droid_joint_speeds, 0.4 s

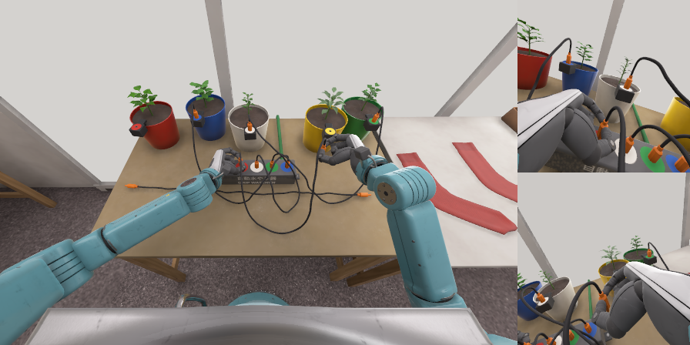R joints 6 17 -6 130 18 -61 71, 496 -165 201, 44 71 -55, 85 -52 0, 3, tips 18 34 106, 19 59 108, 7 45 63. L joints 32 30 -58 99 -15 -39 129, 550 53 89, 41 -74 -52, -88 -47 -2, 3, tips 18 -34 106, 19 -59 107, 6 -45 62. Torso joints 326. Base. Head 0 54. Camera 135 0 592, 59 0 -81, 0 -100 0

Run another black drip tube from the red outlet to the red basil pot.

[0.00, 0.00, 0.00, 0.00, 0.00, 0.00, 0.00, 1.00, 0.000, 0.000, 0.000, 0.000, 0.000, 0.000, 0.000, 0.000, 0.000, -0.15, -0.14, 0.10, -0.08, -0.30, -0.07, 0.09, 1.00, 0.000, 0.000, 0.000, 0.000, 0.000, 0.000, 0.000, 0.000, 0.000, 0.000, 0.000, 0.000, 0.000, 0.00, 0.00]
